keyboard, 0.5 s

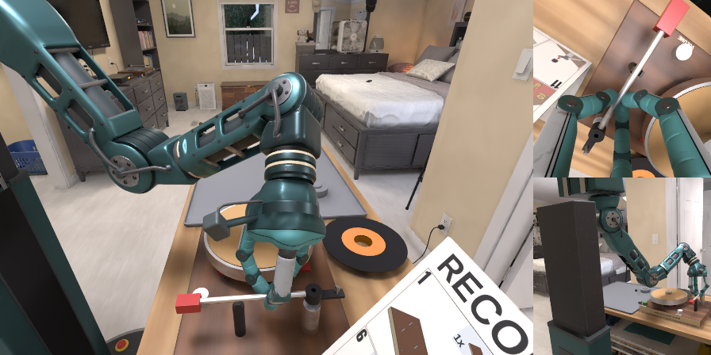R 2 305 256, -16 98 -12, -11 10 99, 4, tips 0 -15 152, 7 4 150, -6 4 151. Base. Camera 423, 0 47 88, 100 1 0

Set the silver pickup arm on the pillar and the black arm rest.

> f5 w1 x4 index 1 0 0
